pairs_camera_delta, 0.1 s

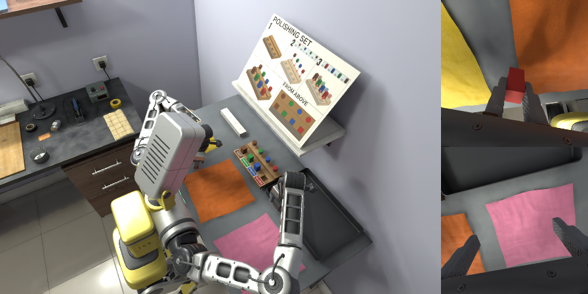R 222 236 980, 1 63 78, 48 68 -55, 110. L -115 72 1270, -22 62 75, 2 78 -63, 24. Base. Camera 1881, -1 -63 -78

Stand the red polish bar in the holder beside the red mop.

R: position x=+0 y=+0 z=+0 | L: position x=+36 y=+5 z=-10 rotation rx=+0.5 ry=-1.7 rz=-3.7 grip=-3 | base forward=+0 left=+0 turn_left=+0.0
